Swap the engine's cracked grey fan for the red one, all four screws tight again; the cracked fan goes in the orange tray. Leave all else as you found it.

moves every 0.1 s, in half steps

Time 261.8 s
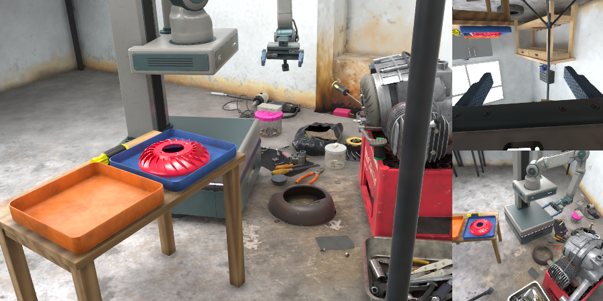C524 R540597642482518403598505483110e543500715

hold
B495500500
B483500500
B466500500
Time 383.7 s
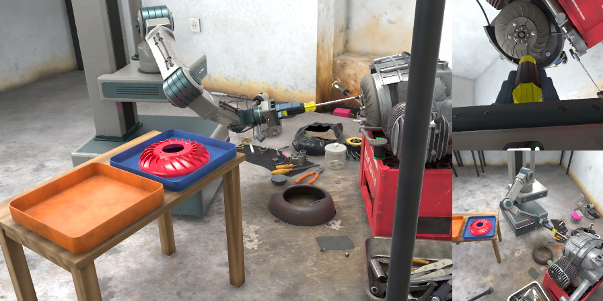C524 R558638649597482486523577559031e462598597

hold
hold
R503500500457510507500
R503500502415518512500
R504502501389522515500
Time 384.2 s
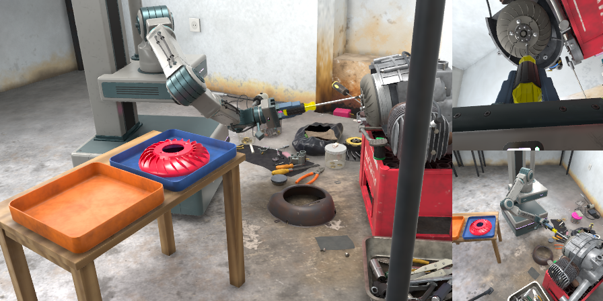C524 R558639649597481485523591534031e465595597

R503502500388522517500
R504502498387522518500
R504502498387522518500
R502502497387522518500
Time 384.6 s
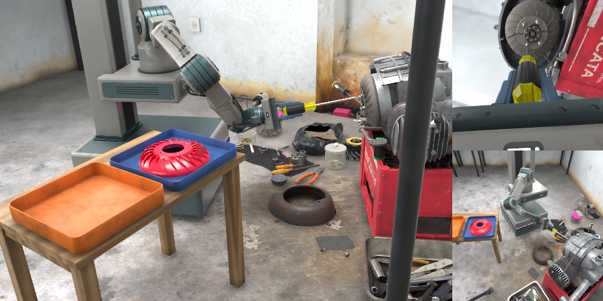C524 R558639650597481486511590458031e477588600

R502500497387522518500
R502500497387522518500
R502500497387522518500
R502500497387522518500e543470523
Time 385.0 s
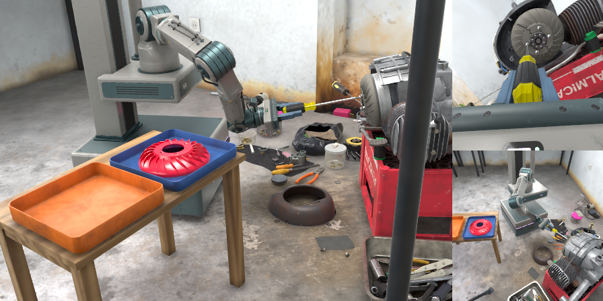C524 R558639649597481486493534406031e488580605

R502498497385522517500e514490508
R502498497385522517500e498498499
R501498496388522517500e503492500
R502496497388522517500e506490502
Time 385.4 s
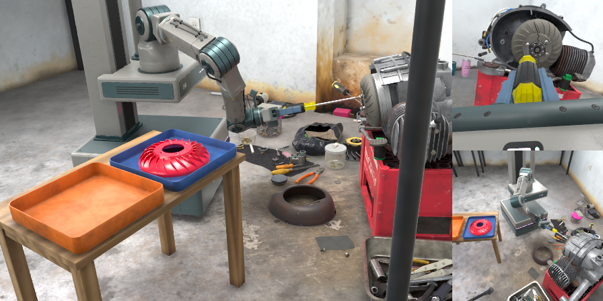C524 R557639649597482486479458412031e490578606

R502496497394520516500e495498496
R502496497429514510500
R501498498
R494500501e495502496
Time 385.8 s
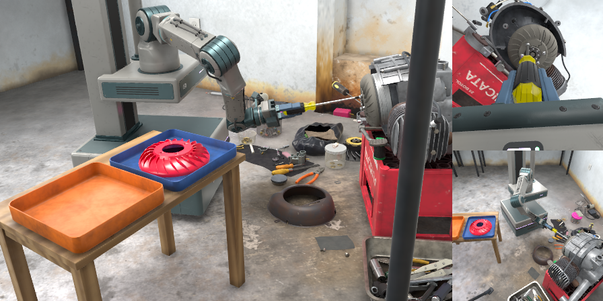C524 R557639648597482486477420445031e490577606

R489500501507500498500
R489500501546492493500
R494500501592484486500
R497500500619478484500
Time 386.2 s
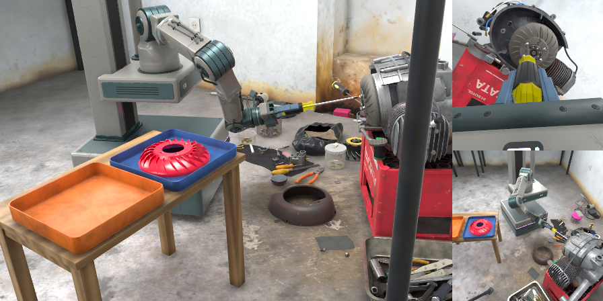C524 R556639648597482485477441423031e485581602

R500498503623476482500
R502498501624476480500
R502500501626476481500
R500500500624476480500
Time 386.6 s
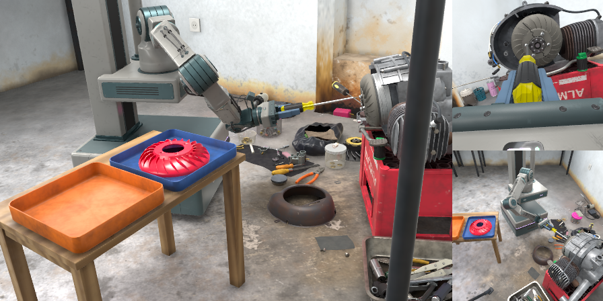C524 R556639649597482485489524404031e472590598

R500498500623476482500
R500498500624476480500
R500498500624474480500e464524497
R500500500624476480500e483512499
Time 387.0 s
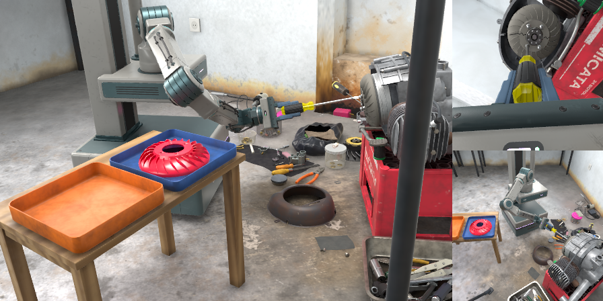C524 R556639649597482485510589456031e462597597

R500498500623476482500e498498499
R500500500625476483500e506496499
R500500500618476482500e497502500
R503498500587484486500
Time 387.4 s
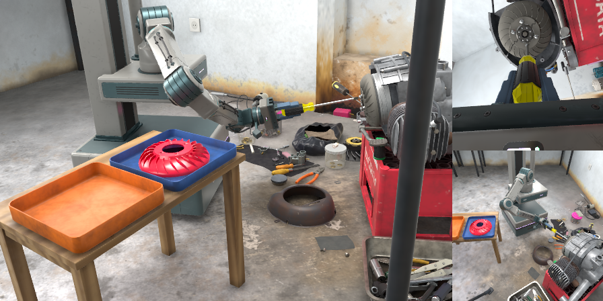C524 R556639649597482486522589540031e462597596

R506498499549492492500e504500501
R506500502e526486502
R502498504506498499500e528484504
R502496504500498500500e514488501
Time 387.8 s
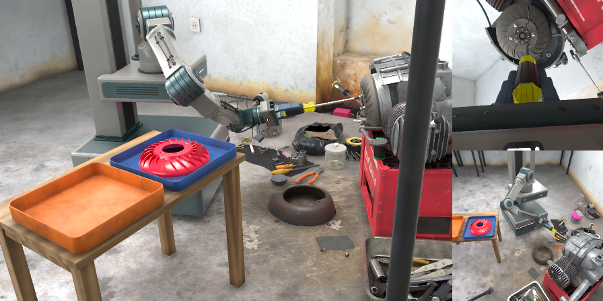C524 R557639649597482484524577559031e464596597

R504498505e510492500
R502498507
R502496507
R502496507
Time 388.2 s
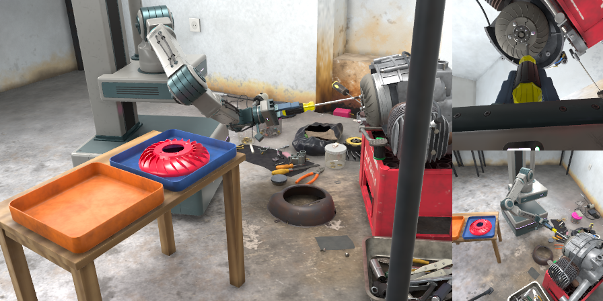C524 R557638650597482485524577559031e465596597

hold
R503500500
R506500495
hold
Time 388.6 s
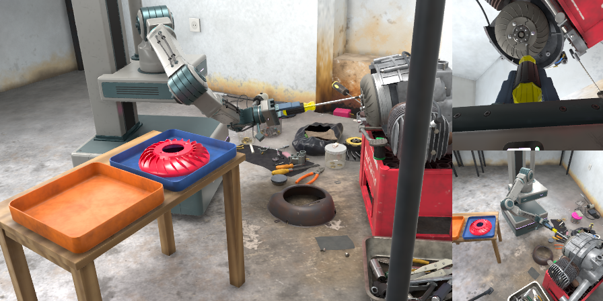C524 R558638650597482485523577559031e465595597

R502498497
hold
hold
R503500500458508505500
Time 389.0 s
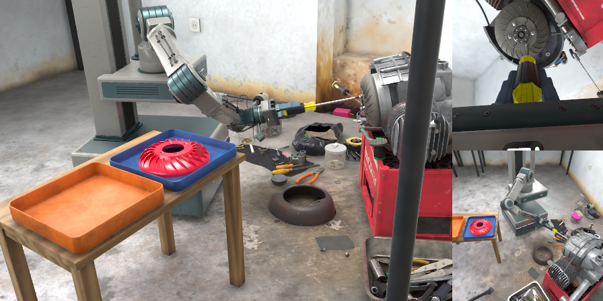C524 R557638649597482485523577559031e465595597

R503502500415516512500
R503502500389520515500
R502502497385520517500
R504502498385522517500
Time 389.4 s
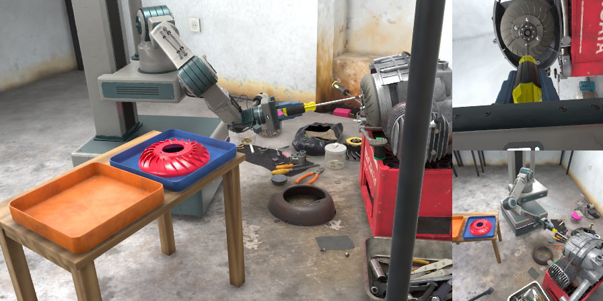C524 R558639649597481486520598506031e474589599

R504502498387522518500
R502502497387522518500
R502500497387522518500
R502500497387522518500
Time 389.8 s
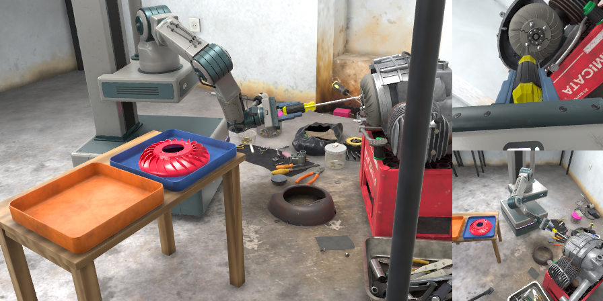C524 R558639649597481486504574433031e486581604

R502500497387522518500e531478516
R502500494385520517500e508490503
R502500494385520517500e494498495
R502498497385522517500e497498498
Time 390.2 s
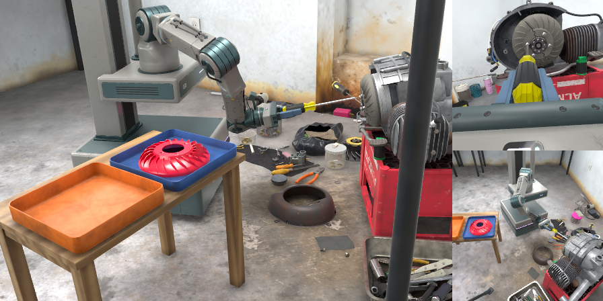C524 R557639649597481486485495401031e490578605

R502496497388522517500e502496501
R502496497388522517500e508490503
R502496497394520516500e500496500
R501496498429514510500e494500495
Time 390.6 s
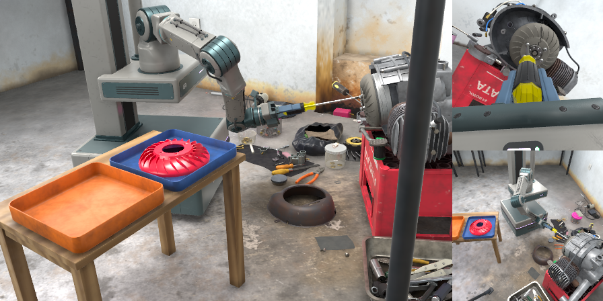C524 R557639648597482486477428435031e490578605

R501498498469506504500
R494500501
R487500500507500498500
R488500503548492494500
